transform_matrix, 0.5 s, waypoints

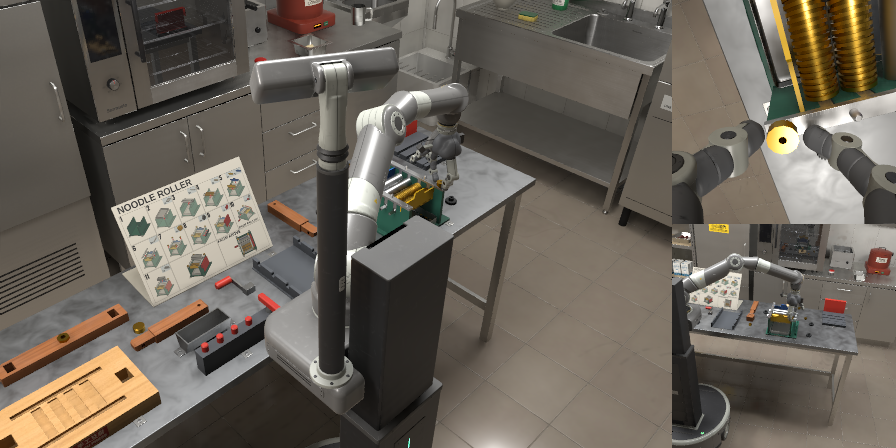R 311 -681 1024, 0 0 -100, 94 -33 0, 31, tips 0 -28 176, 30 124 157, 0 26 178, -30 124 158. Base. Camera -694 771 2115, 58 -57 -59, -70 -72 1
matrix: 0.327 0.945 0.001 0.311 0.945 -0.327 0.001 -0.681 0.001 0.001 -1.000 1.024; gripper: 0.031; thumb: 0.000 -0.028 0.176; index: 0.030 0.124 0.157; middle: 0.000 0.026 0.178; ring: -0.030 0.124 0.158
base: 0.000 0.000 0.000

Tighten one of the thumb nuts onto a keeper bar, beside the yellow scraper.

matrix: -0.399 0.917 0.000 0.311 0.917 0.399 0.001 -0.682 0.001 0.001 -1.000 1.024; gripper: 0.004; thumb: 0.000 -0.007 0.169; index: 0.030 0.116 0.164; middle: 0.000 -0.004 0.166; ring: -0.030 0.116 0.164
